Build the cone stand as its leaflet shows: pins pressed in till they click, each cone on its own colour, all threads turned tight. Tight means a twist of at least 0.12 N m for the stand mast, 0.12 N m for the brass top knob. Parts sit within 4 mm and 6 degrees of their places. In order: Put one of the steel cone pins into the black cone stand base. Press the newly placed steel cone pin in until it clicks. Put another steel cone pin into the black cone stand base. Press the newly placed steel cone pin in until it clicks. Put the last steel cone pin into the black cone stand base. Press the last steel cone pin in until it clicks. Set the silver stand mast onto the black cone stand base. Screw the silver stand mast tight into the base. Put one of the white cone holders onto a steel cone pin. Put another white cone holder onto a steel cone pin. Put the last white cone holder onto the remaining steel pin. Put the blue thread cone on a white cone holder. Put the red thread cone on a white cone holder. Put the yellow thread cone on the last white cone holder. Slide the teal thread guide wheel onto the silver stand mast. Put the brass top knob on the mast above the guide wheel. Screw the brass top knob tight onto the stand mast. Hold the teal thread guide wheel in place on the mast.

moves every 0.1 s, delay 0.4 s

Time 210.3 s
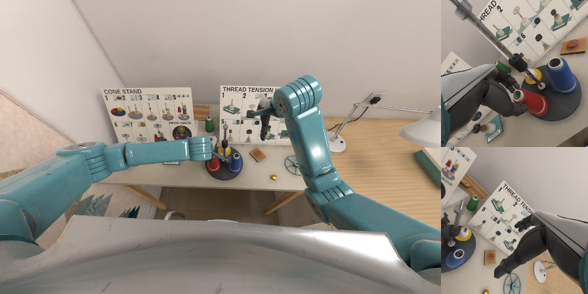C556 R539593337500600500508500600096t515488623i521606624m504606625e572594271 L493633330500600497490497401040t515481625i524426625m507426626e418577294 E503556

L446485507498484500500e467487487
L446491506499485500500e466488483
L445497504499486500500m500501500e466488479
L444501503499487500500e468488477
L444503503500488501500e469487475
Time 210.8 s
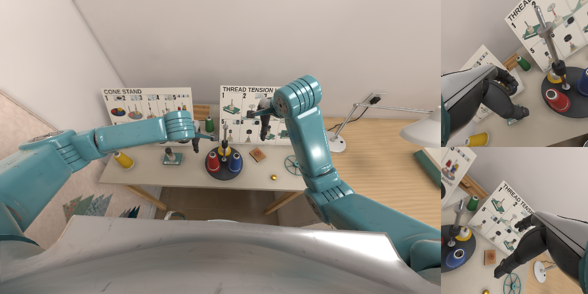C556 R539593337500600500508500600096t515488623i521606624m504606625e572594271 L473613334501600493513493401057t515489625i524418625m507417626e403567293 E503556

L444504502500488501500e471486474
L444504502500488500500e474485474
L445504503500488500500e476484475
L445504503500488500500
L444504503500488500500
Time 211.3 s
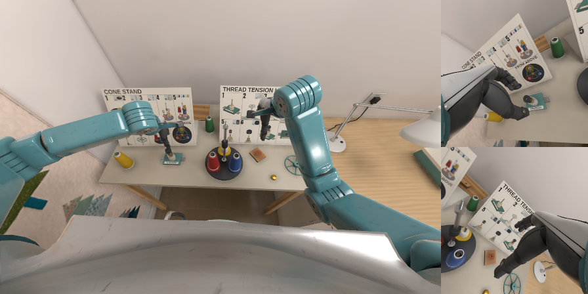C556 R539594337500600500508500600096t515488623i521606624m504606625e572594271 L444613337503600493537492407056t515489625i524418625m507418626e385560281 E503556

L444504502500489501500
L445506501501490501500
L446509500502493501500
L451518497503501502500
L457527494504508503500
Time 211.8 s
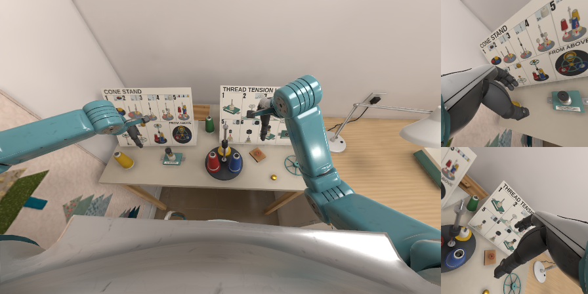C556 R539594337500600500508500600096t515488623i521606624m504606625e572594271 L414615339505600493556492418056t515489625i524418625m507418626e374552269 E503556

L468529493504510503500
L480527495503509503500
L491524498
L497521500
L500513500
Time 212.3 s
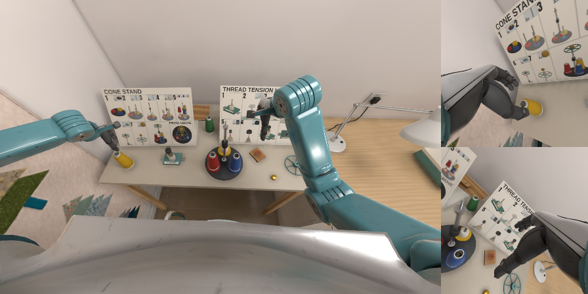C556 R539594337500600500508500600096t515488623i521606624m504606625e572594271 L390623339502600497558496419056t515489625i524418625m507418626e370547260 E503556

L501506500
hold
hold
hold
L501510499t500495499i500505500m500506499
